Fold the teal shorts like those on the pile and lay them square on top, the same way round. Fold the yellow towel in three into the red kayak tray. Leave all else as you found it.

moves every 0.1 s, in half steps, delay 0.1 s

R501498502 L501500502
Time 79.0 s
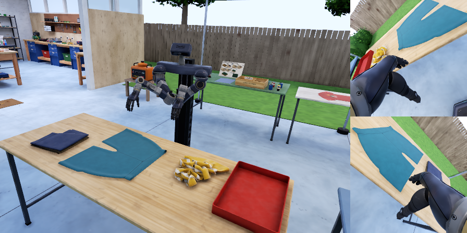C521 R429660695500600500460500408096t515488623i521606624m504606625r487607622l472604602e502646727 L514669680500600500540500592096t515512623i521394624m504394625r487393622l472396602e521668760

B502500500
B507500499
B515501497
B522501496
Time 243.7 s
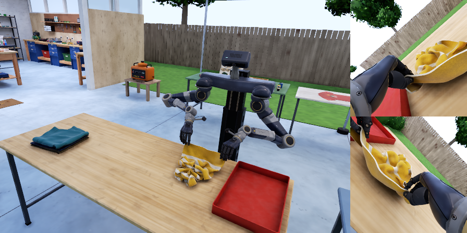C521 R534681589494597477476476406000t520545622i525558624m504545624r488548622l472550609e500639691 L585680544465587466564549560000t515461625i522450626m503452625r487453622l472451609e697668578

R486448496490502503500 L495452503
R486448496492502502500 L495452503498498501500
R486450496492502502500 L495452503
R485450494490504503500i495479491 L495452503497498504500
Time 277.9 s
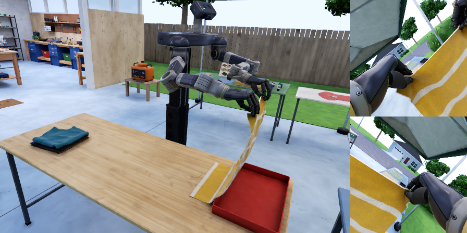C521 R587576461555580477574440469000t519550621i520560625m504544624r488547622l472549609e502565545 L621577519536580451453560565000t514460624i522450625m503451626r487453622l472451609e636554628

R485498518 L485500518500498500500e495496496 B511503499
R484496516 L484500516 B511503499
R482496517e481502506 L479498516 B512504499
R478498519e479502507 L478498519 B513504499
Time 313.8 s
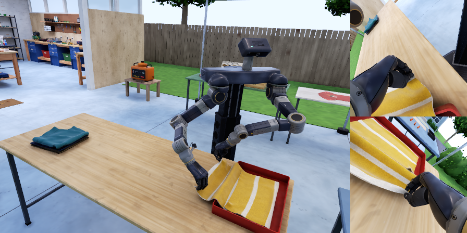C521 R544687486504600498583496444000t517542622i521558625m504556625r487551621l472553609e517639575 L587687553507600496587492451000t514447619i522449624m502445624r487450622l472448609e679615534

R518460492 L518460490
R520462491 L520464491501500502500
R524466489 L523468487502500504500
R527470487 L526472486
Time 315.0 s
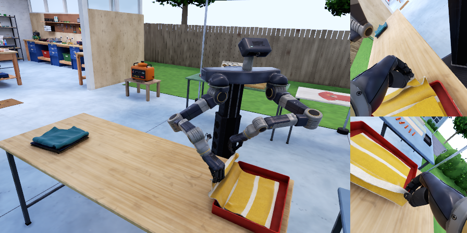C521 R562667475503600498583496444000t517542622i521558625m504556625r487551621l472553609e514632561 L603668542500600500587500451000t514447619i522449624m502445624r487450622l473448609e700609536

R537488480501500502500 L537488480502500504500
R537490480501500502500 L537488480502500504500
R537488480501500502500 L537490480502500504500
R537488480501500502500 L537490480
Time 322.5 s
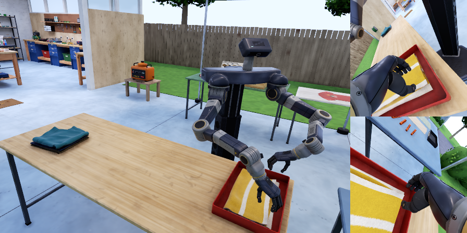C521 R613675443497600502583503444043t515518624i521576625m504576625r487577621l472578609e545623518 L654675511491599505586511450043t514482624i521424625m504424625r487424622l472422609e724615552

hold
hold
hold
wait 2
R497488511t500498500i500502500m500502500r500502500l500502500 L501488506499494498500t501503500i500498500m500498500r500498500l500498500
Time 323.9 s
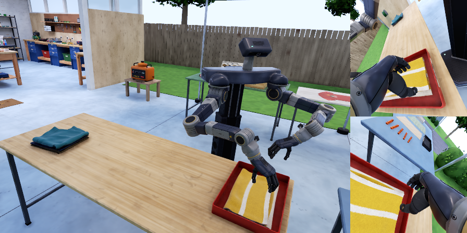C521 R609658456500600500580500440062t515508624i521586625m504586625r487586621l473589609e533619523 L655658516494600501597506476063t515492624i522414625m504414625r487413622l472411609e734608561

R479478562500508500500i500503500l500501500e463500532 L495480521501474497500t500503500r500498500e520478521
R479480562502508499500t500495500i500505500m500505500r500505500l500503499e465498531 L494480519500474500500t500505500i500495500m500495500r500496500l500496499e518482524
R479480562503508501500i500503500m500503500r500503500 L494480519500474500500t500503500i500497500m500497500
R481480561501508502500t500495500i500504500m500504500r500504500l500504498 L495480521501474497500t500505500i500496500m500496500r500495499l500497499
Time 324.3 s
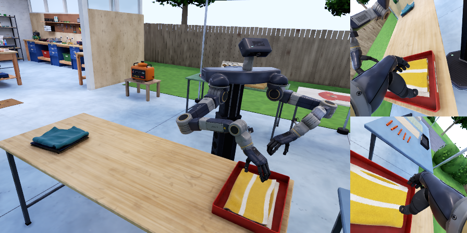C521 R604654469500600500576500435073t515503624i521591625m504591625r487591622l472592608e524620531 L654654520495600501600505496073t515497624i521409625m504409625r487409622l473407608e739604566

R481480561500508500500m500503500 L497480520501474497500
R481480561502508499500t500496500i500504500m500504500r500504500l500504498 L494480519499474498500t500505500i500496500m500496500r500496500l499496498
R479480562500508500500t501497500i500504500m500504500r500504500l499505498e475498534 L494480519499474498500m500497500r500497500
R479480562501508502500t501496500i500504500m500504500r501504500l499507497e475496534 L494480519502474499500t500504500i500496500m500496500r500496500l500496498
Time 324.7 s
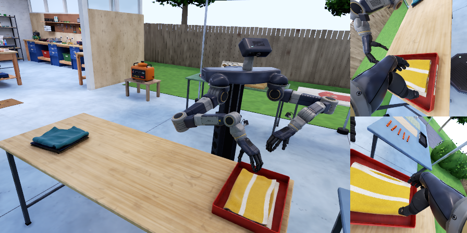C521 R600650483500600500572500430082t514498624i521595625m504595625r487596622l473593608e518621539 L652649524497600500599503516082t515502624i521405625m504405625r487404622l473405607e742599570

R479480562501508502500i500503500m500504500r501503500e478496535 L494480519502474499500t500503500i500497500m500496500r500497500
R481480561502508499500t500496500i499503500m500504500r500504500l500504498e479498537 L495482521499474498500t500504500i500496500m500496500r500496500l499494497
R481482561502508499500t500497500i499503500l500503498 L497482520499474498500i500497500m500497500r500497500l499495498e504458511
R479480562501508502500t500497500i500504500m500503500r500504500l499504498 L494480519501474497500t500503500i500496500m500496500r500496500l499494497
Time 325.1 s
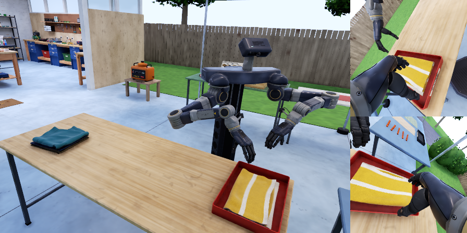C521 R595645496500600500567500426092t515493624i521600625m503600625r488600622l473599605e513621548 L651645527498600500593502536092t515507624i521400625m504400625r487400622l473403606e744592574

R479480562501508502500t500497500i500503500m501504500r500504500l499504498 L494480519501474497500t500503500i500497500m500496500r500496500
R481480561500508500500t500497499i500503499m501504500r500504500l499505498 L494480519500474500500t500503499i500497499m500496500r501496500l500496498
R482480558502508499500t500497499m500504500r500503500l500503498 L496480518502474499500t500503499i500498499m500497500r501497500l500496498
R484484550502508499500i500503499r500502500e488490536 L497484515501478497500r500498500
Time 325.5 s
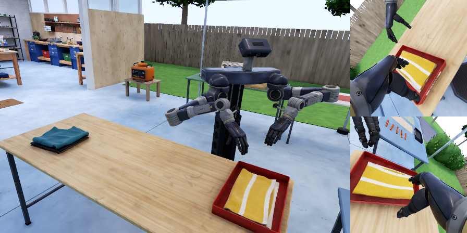C521 R591641509500600500562500421096t515490623i521603625m504605625r487605622l472602603e509621557 L650641531499600500584501554096t515510623i521397625m504396625r487395622l472398604e744582575

R487490535e492488527 L496490514499486498500m500498500
R494494519501502502500t500499500e496496509 L498494508500492500500
hold
hold
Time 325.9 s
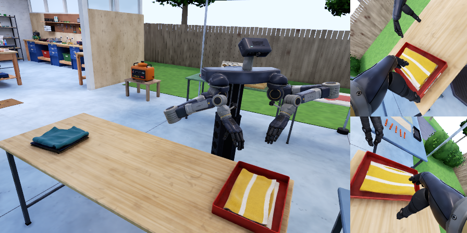C521 R588639515500600500559500419096t515488623i521606624m504606625r487607622l473601604e507620563 L650639533501600500578500562096t515512623i521399626m504393625r487393622l472396602e744577575

hold
hold
hold
hold
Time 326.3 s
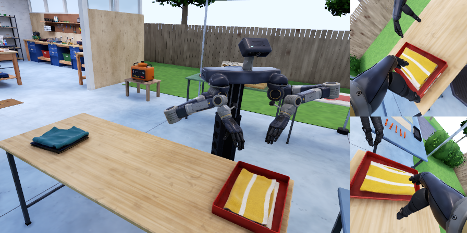C521 R588639515500600500559501419096t515488623i521606624m504606625r487607622l473601604e507620563 L650639533500600500578500562096t515512623i521399626m504393625r487393622l472396602e743577575

hold
hold
hold
hold
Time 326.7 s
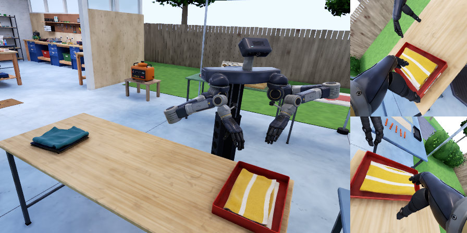C521 R588639515500600500559501419096t515488623i521606624m504606625r487607622l473601604e507620563 L650639533501600500579500562096t515512623i521399626m504393625r487393622l472396602e744577575

hold
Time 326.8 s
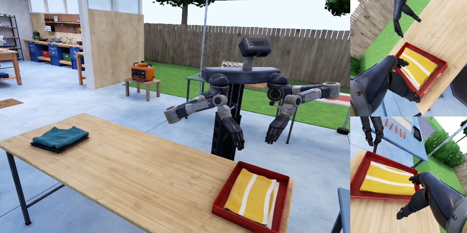C521 R588639515500600500559501419096t515488623i521606624m504606625r487607622l473601604e507620563 L650639533500600500579500562096t515512623i521399626m504393625r487393622l472396602e744577575

hold
hold
hold
hold
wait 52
done
